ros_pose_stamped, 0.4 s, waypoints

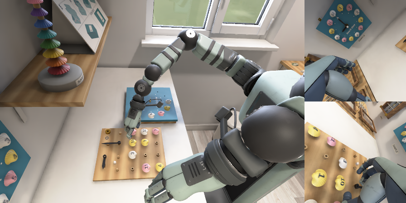R 568 -144 78, -1 1 -100, 60 80 0, 30, tips 13 10 91, 13 68 91, 5 37 62, -8 34 55. L 527 194 335, 0 0 -100, -100 0 0, 81, tips 13 10 103, 18 -89 104, 3 -89 105, -11 -90 102. Base. Camera 615 303 672, -19 -72 -67, -98 19 7
right_pose: {position: {x: 0.5678, y: -0.1444, z: 0.0777}, orientation: {x: -0.314, y: -0.950, z: -0.002, w: 0.005}}
right_gripper: {position: 0.0296}
right_thumb: {thumb_x: 0.0132, thumb_y: 0.0103, thumb_z: 0.0910}
right_index: {index_x: 0.0129, index_y: 0.0684, index_z: 0.0914}
right_middle: {middle_x: 0.0051, middle_y: 0.0365, middle_z: 0.0624}
right_ring: {ring_x: -0.0083, ring_y: 0.0337, ring_z: 0.0554}
left_pose: {position: {x: 0.5266, y: 0.1943, z: 0.3348}, orientation: {x: 0.707, y: -0.707, z: -0.001, w: 0.000}}
left_gripper: {position: 0.0806}
left_thumb: {thumb_x: 0.0126, thumb_y: 0.0103, thumb_z: 0.1033}
left_index: {index_x: 0.0177, index_y: -0.0890, index_z: 0.1043}
left_middle: {middle_x: 0.0034, middle_y: -0.0895, middle_z: 0.1053}
left_ring: {ring_x: -0.0106, ring_y: -0.0901, ring_z: 0.1021}
base: {forward: 0.0000, left: 0.0000, turn_left: 0.000}

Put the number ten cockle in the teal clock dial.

right_pose: {position: {x: 0.5785, y: -0.1309, z: 0.0496}, orientation: {x: -0.302, y: -0.953, z: -0.001, w: 0.002}}
right_thumb: {thumb_x: 0.0131, thumb_y: 0.0105, thumb_z: 0.0911}
right_index: {index_x: 0.0134, index_y: 0.0679, index_z: 0.0911}
right_middle: {middle_x: 0.0052, middle_y: 0.0366, middle_z: 0.0619}
right_ring: {ring_x: -0.0083, ring_y: 0.0337, ring_z: 0.0551}
left_pose: {position: {x: 0.5271, y: 0.1942, z: 0.3342}, orientation: {x: 0.707, y: -0.707, z: -0.001, w: 0.001}}
